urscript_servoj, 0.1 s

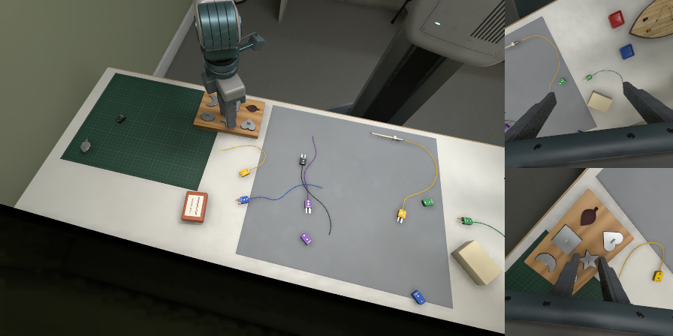R joints 83 69 -85 109 -93 89 -104, 533 -438 815, 0 0 -100, 59 81 0, 36. L joints 85 42 -59 123 -78 115 -97, 480 205 970, 0 0 -100, 0 100 0, 128. Torso joints 584. Base. Camera 864 -200 1359, -38 -18 -91, -48 88 3
servoj([1.4467, 1.2119, -1.4791, 1.9096, -1.6201, 1.5579, -1.8158]) # right
rq_move(183) # right
servoj([1.4764, 0.7268, -1.0370, 2.1543, -1.3610, 2.0002, -1.6880]) # left
rq_move(0) # left
set_torso([0.584])
set_base([0.000, 0.000, 0.0000])

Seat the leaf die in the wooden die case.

servoj([1.4598, 1.2114, -1.4715, 1.9060, -1.6080, 1.5752, -1.8105]) # right
